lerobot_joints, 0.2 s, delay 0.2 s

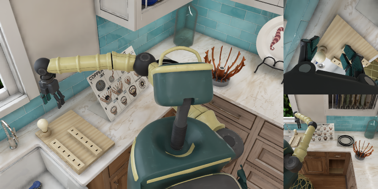R joints 104 -16 85 65 -75 -88 118, 670 419 186, 1 0 -100, -62 -78 0, 76. Torso joints 672. Base. Camera -430 282 1143, 71 -23 -66, -30 -95 1
{"j1.pos": 104.0, "j2.pos": -15.8, "j3.pos": 85.3, "j4.pos": 64.5, "j5.pos": -74.5, "j6.pos": -88.4, "j7.pos": 118.1, "grip.pos": 68, "t1.pos": 672.0, "forward.pos": 0.0, "left.pos": 0.0, "turn_left.pos": 0.0}

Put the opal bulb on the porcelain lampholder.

{"j1.pos": 104.1, "j2.pos": -15.9, "j3.pos": 85.2, "j4.pos": 64.6, "j5.pos": -74.5, "j6.pos": -88.3, "j7.pos": 118.2, "grip.pos": 68, "t1.pos": 672.0, "forward.pos": 0.2, "left.pos": 0.0, "turn_left.pos": 7.0}
